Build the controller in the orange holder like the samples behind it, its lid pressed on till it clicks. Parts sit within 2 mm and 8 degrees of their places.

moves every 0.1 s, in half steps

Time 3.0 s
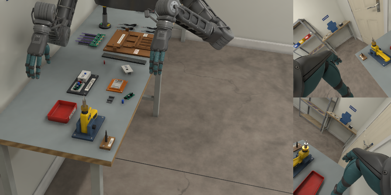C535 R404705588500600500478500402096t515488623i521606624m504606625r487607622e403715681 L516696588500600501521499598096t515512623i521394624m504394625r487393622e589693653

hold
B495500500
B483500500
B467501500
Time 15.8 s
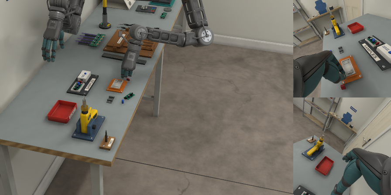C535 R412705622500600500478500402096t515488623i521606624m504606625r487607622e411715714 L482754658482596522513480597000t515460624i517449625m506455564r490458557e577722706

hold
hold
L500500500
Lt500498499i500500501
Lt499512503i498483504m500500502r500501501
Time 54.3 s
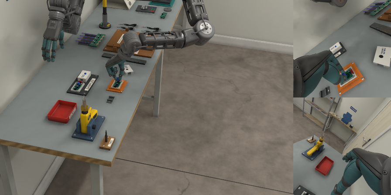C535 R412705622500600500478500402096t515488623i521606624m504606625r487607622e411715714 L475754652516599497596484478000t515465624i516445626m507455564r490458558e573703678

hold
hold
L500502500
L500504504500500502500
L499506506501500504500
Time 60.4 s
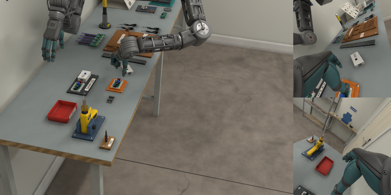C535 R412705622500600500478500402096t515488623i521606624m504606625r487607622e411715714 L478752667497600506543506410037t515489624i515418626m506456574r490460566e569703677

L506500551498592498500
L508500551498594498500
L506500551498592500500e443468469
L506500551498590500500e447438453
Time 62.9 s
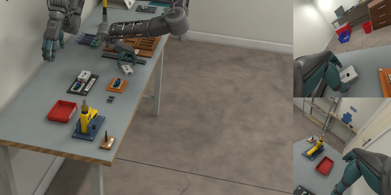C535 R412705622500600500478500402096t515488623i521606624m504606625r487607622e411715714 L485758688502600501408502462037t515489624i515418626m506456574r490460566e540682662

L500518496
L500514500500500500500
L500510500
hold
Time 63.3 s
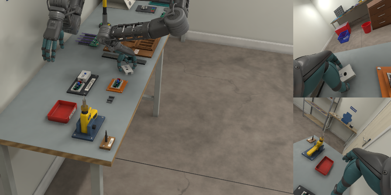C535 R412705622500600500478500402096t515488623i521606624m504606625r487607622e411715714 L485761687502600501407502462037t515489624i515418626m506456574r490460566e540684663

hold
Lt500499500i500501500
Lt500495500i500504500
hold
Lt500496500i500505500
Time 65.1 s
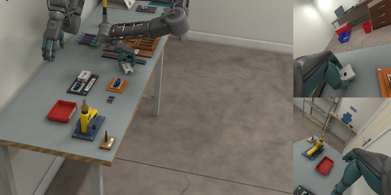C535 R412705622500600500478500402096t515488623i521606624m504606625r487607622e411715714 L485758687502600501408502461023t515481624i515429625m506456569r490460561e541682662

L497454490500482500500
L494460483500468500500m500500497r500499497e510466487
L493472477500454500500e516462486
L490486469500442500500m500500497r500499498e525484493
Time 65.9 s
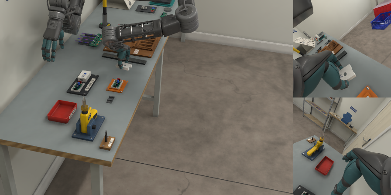C535 R412705622500600500478500402096t515488623i521606624m504606625r487607622e411715714 L481749675501600501465502406023t515481624i515429625m506456563r490458556e553678660

L484502450500404502500
L484502450500402502500
L484500450500402502500
L484498452500404502500
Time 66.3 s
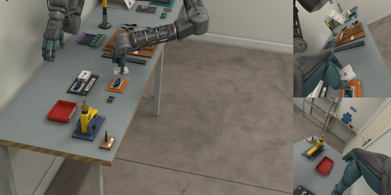C535 R412705622500600500478500402096t515488623i521606624m504606625r487607622e411715714 L478749664500600502537502407024t515481624i515429625m506455563r490458556e566681663

L485500456500410502500e555498515
L485500458500416500500e547492512
L487498462500426502500e537492511
L488500468500436502500
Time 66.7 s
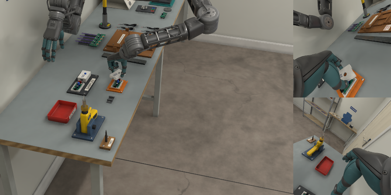C535 R412705622500600500478500402096t515488623i521606624m504606625r487607622e411715714 L474749654499600501585502447024t515481624i515429625m506455563r490458556e576680666

L491504477500450500500
L492506483498462500500
L496508487498474502500
L499508494500488502500
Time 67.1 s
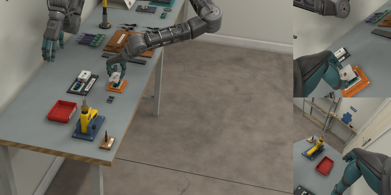C535 R412705622500600500478500402096t515488623i521606624m504606625r487607622e411715714 L473750650498600500597502475024t515481624i515429625m506455563r490458556e579680667

L500506498500496500500
hold
hold
hold
L500502502500500498500
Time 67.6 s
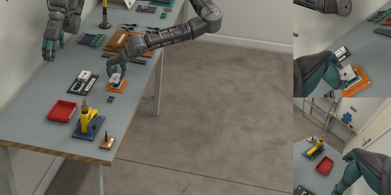C535 R412705622500600500478500402096t515488623i521606624m504606625r487607622e411715714 L473751650498600500597502477024t515481624i515429625m506455563r490458556e579680667

L500504504497500490500
L497506506494500481500
L497506506495500479500
L497510506495498479500
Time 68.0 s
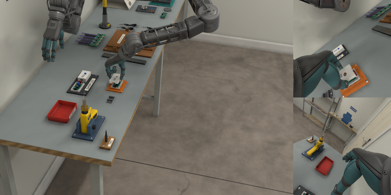C535 R412705622500600500478500402096t515488623i521606624m504606625r487607622e411715714 L473752651509600498597491477024t515481624i515429625m506455563r490458556e575679665

L497512506495498479500e468484484
L498510504494500481500
L498508500496500487500
L500510502499500494500
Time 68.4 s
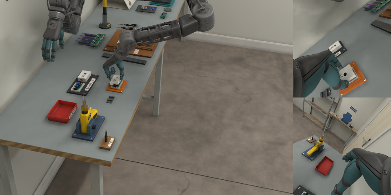C535 R412705621500600500478500402096t515488623i521606624m504606625r487607622e411714714 L473754651522597494595477478024t515481624i515429625m506455563r490458556e569676662

L502508500
L504504499500500502500
L504500499503500510500
L508500499505500521500
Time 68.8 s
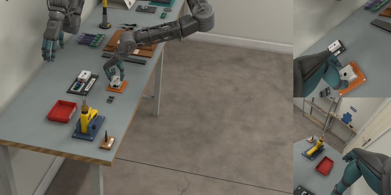C535 R412705622500600500478500402096t515488623i521606624m504606625r487607622e411714714 L473755651521597494595478478024t515481624i515429625m506455563r490458556e570677663

L510502499507500527500
L508502499506500529500
L504504500505500521500
L502504500502500512500
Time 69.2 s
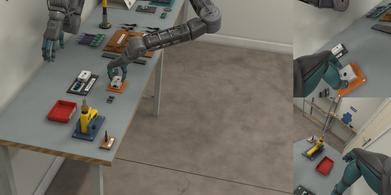C535 R412705622500600500478500402096t515488623i521606624m504606625r487607622e411715714 L474756651501600499598498478024t515481624i515429625m506455563r490458556e579681667

L500506498
L500506498
L498506500
L498506500
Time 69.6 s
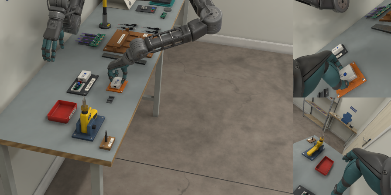C535 R412705622500600500478500402096t515488623i521606624m504606625r487607622e411714714 L474757651499600499598501478024t515481624i515429625m506455563r490458556e579682668

L500504500
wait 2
Lt501492499i501507499
Lt500498500i500502500
Lt500502500i500498500
Lt500504500i500496500
Lt500506500i500492500m500500501r500500501
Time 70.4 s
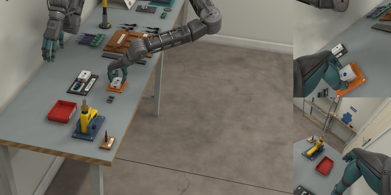C535 R412705622500600500478500402096t515488623i521606624m504606625r487607622e411715714 L474758651499600499598501478028t515484624i515426626m506455563r490458556e579682668

Lt500507500i500491500m500501505r500501505
Lt500503500i500494500m500502507r500502507
Lm500501508r500502507
L500498500m500500506r500501505
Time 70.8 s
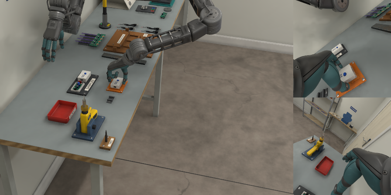C535 R412705622500600500478500402096t515488623i521606624m504606625r487607622e411714714 L474758651499600499598501478035t515488624i515419626m506457570r490460562e579682668

L500490500m500499504r500500503
L498482500r500500502
L494476501502500502500
L486476500501500506500m500500501
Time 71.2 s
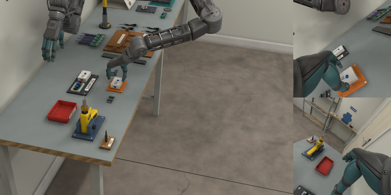C535 R412705622500600500478500402096t515488623i521606624m504606625r487607622e411714714 L473754651498600500597502478035t515488624i515419626m506456574r490460566e580681668

L476484499502500512500
L469494502504500515500
L471500503504500513500
L476504501505500511500e490510499
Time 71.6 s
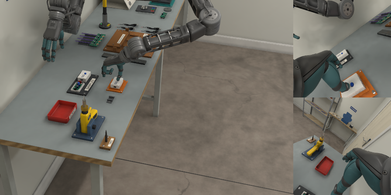C535 R412705622500600500478500402096t515488623i521606624m504606625r487607622e411714714 L467753652489599503597512478035t515488624i515419626m506456574r490460566e578684668

L488506499
L496506500500500502500
L500506502
L500510502
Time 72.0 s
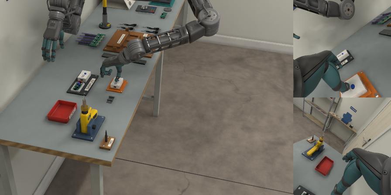C535 R412705622500600500478500402096t515488623i521606624m504606625r487607622e411715714 L466754651487599503597514478035t515488624i515419626m506456574r490460566e577685668

L500512500
L502516500
L502522502
L501528504
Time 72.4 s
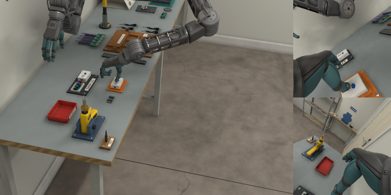C535 R412705621500600500478500402096t515488623i521606624m504606625r487607622e411715714 L466754651488599503597513478035t517488624i515419626m506456574r490460566e576685668

L501530504t497500501
L503534506
L503536508t495499501
L503540508t493499501
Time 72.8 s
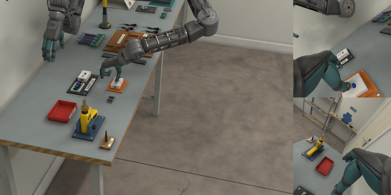C535 R412705621500600500478500402096t515488623i521606624m504606625r487607622e411715714 L465754650489599502597511479035t519488624i515419626m506456574r490460566e576685667

hold
Lt491499501
hold
Lt490499501
L505536509t489499500
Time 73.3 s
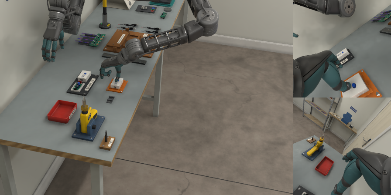C535 R412705621500600500478500402096t515488623i521606624m504606625r487607622e411715714 L465754650490599502597510479035t519488625i515419626m506456574r490460566e575684667

L505528509t488499500
L505516509
L503494506t489499500
L502468502
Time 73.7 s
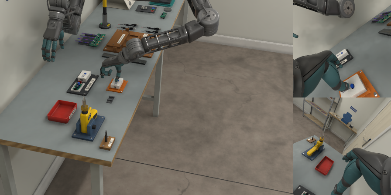C535 R412706622500600500478500402096t515488623i521606624m504606625r487607622e411715714 L466754651489599503597511478034t510487625i515419626m506456574r490460566e576684668

L498440500t499501500e514478498
L500432500t506501500e515468494
L502436500t507501500e513468494
L506446499t506500500
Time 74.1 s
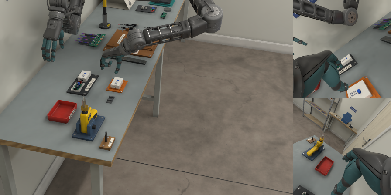C535 R412705621500600500478500402096t515488623i521606624m504606625r487607622e411715714 L466740651487599503597513478035t512487625i515419626m506456574r490460566e579679666

L519458490
L532474484
L545488479
L549498480
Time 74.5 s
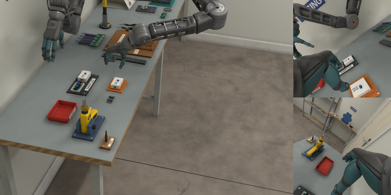C535 R412705622500600500478500402096t515488623i521606624m504606625r487607622e411715714 L472734648487599503597514478035t515487625i515419626m506456574r490460566e585676668

L540502483
L526502487
L511502493
hold
